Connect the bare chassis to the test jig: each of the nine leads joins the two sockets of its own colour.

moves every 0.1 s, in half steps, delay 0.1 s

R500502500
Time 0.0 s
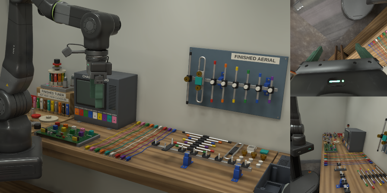C514 R465576532500600500475500597110e397492589

B501497500
B505488500
R500502500 B510475500
B514462499
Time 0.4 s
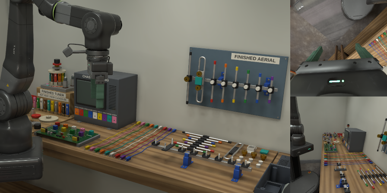C514 R468575528500600500475500597110e400492584

B517453499
B520447499
B522443499
B523441499
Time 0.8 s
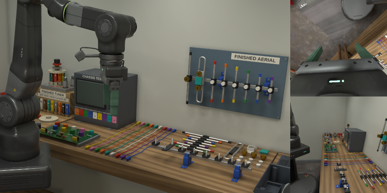C514 R480576511500600500475500597110e409492570

B522442499
B520446499
B518453499
B515463500
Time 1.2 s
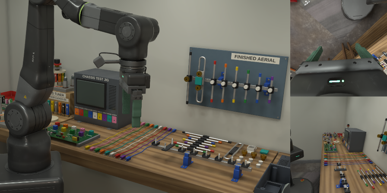C514 R496576487500600500475500597110e428492544

B510474500
B505486500
hold
hold
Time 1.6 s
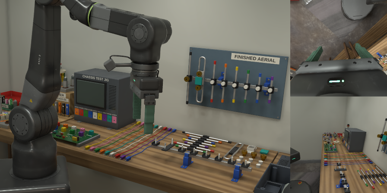C514 R501576481500600500475500597110e433492538

hold
hold
hold
R500504502
R500514502e500512500
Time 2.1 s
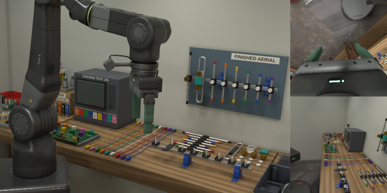C514 R500576481500600500475500597110e432492538

R498526500e500526500
R498538500e500538500
R500548500e500542500
R500556502e502544500
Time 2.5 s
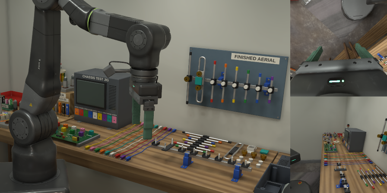C514 R500582481500600500475500597110e433499538

R498550502e500542500
R498542500e500540500
R500540500e500540500
R500542500e500542500
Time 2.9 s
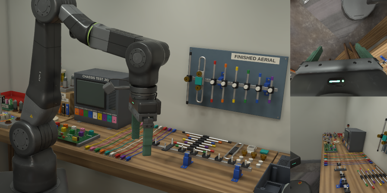C514 R500592481500600500475500597110e433508538

R500542502e498542500
R498542502e498542500
R498542502e498542500
R500542500e500542500
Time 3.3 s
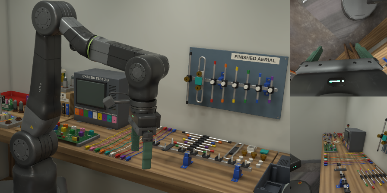C514 R500601481500600500475500597110e433517538

R500544500e500542500
R500544500e500542500
R498542500e500542500
R498536500e498540502
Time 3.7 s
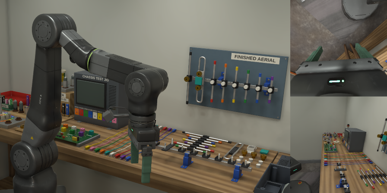C514 R501610481500600500475500597110e433526538

R500524502e496534502
R500510502
hold
hold
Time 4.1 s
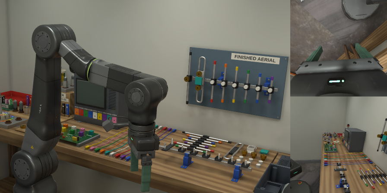C514 R500614481500600500475500597110e432531538

hold
hold
R494510533502498504460
R488516568505494509460
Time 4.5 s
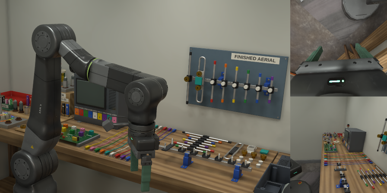C514 R500615483499600501475499597110e432530539

R482520599506492515460
R479522615506490519500
R476524624507486521460
R477526626507482521460
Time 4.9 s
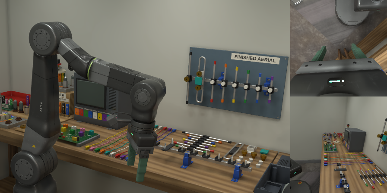C514 R496619507485599504468491594067e428529545

R477526626505480522460
R476524624501478524470
R476524622499476524500
R478524621497474523500
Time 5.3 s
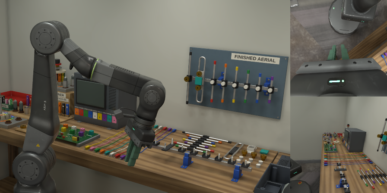C514 R492623530471596501457485589016e427529548

R478524621495472523500
R478524621492472521500
R478524619490472519500
R480524617486472520500
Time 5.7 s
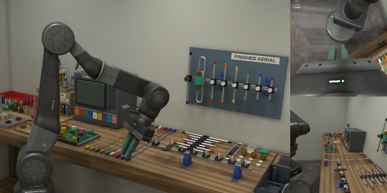C514 R486629559456588486440482578016e433530557

R482524617486472516500
R482524619486472514500
R482524619485474510500
R484524619483478508500
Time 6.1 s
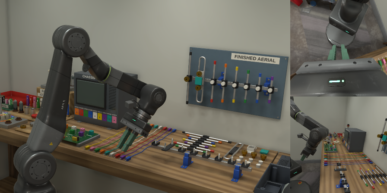C514 R482633584452581466427484566016e441534572

R484524619484480504500
R486526620486482502500
R486526620488484499500
R486526622490488497500
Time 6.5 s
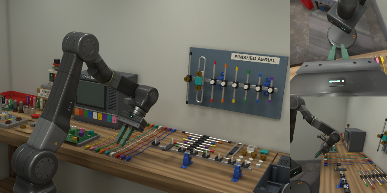C514 R479638609457575450418491557016e445542591

R484526623491490495500
R486528620493490493500
R489534608495492493500
R491540590497496492500
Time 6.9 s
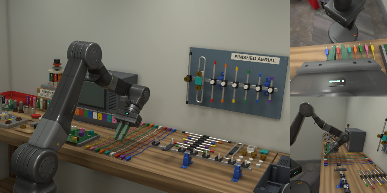C514 R476643634464573442414498551016e445552609

R494542555
R499538522502500498500
R500522504
R500508500
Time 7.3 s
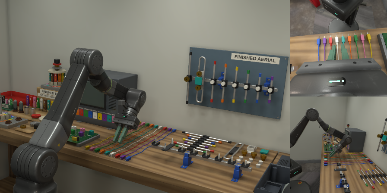C514 R475650642466574442414500550016e446558616

R500502500
hold
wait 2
R494512481
R490522463
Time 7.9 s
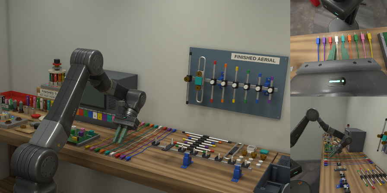C514 R475651641466574442414500550016e446557615

R487526457
R487526459
R488528467
R489528477
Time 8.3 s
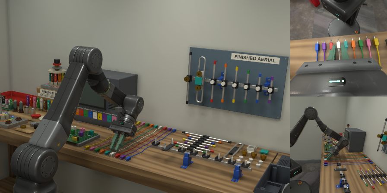C514 R473656633466574442414500550016e445555613

R492522487
R497512492
R500506496
R500506496500500500484
hold
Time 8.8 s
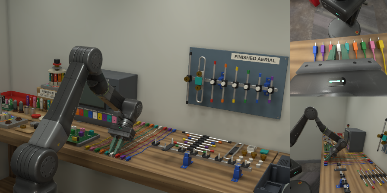C514 R471659631466574442414500550016e445555613

hold
hold
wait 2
R493474491504500498500
R484438484507500493500
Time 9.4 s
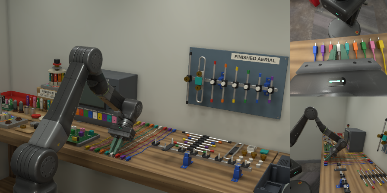C514 R471659631466574442414500550012e444554611

R467410476518498484500
R454400469529498476500
R448394466537500473500
R448396470543500473500
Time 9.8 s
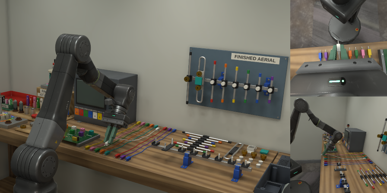C514 R464639625478587456413503550012e428535585

R449402478547498470500
R448408488548496466500
R446432519544494461500
R447462549539492453500
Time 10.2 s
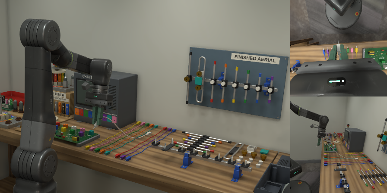C514 R454621622498599484414506550012e414528556

R452500584532492450500
R454524608530492450500
R456538622531494456500
R454542622536494463500
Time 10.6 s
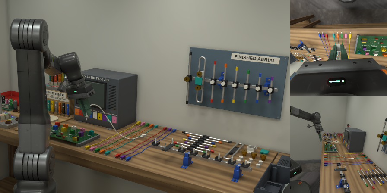C514 R442619641538592512417527549012e411528553

R450544623541492473500
R446544623542490483500
R446544623542490495500
R446544623541488505500
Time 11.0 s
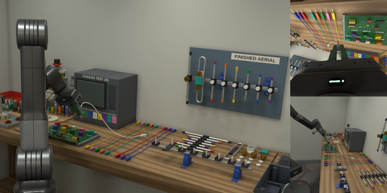C514 R431627667551576539420527553012e407531573

R444546619538488514500
R447548611534490518500
R463550579522492516500
R483552542511494511500
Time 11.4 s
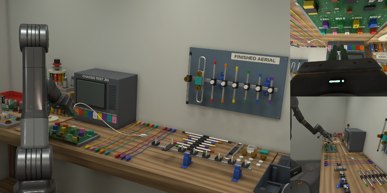C514 R420635689542568560415507552012e404535587

R496544519
R503536506
R504522500
hold
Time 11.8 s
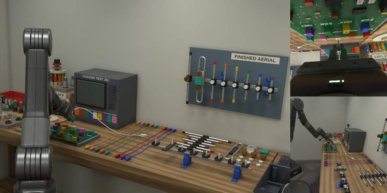C514 R417644695537567564413501550012e405539597

hold
hold
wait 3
R504500503502500500500
R505500507506500499500
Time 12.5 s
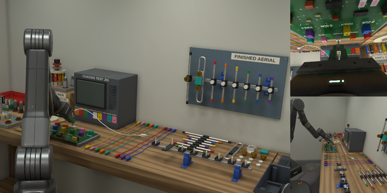C514 R417644695537567564413501550012e405539597

R505502509
R505508505
R502512502502500500500
R502512498
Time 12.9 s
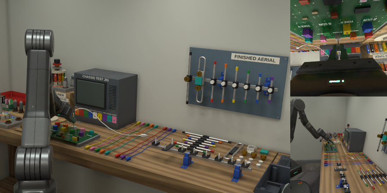C514 R418645697538565566413500550012e406540598

R500512498
R500518498
R500522498
R502528498496500502500
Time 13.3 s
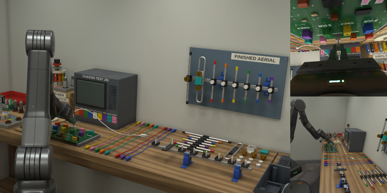C514 R418645697538563567413499550012e406540599

R502532498495500505500
R500504500498500500500
R500504500496500500500
R500504500496500502500
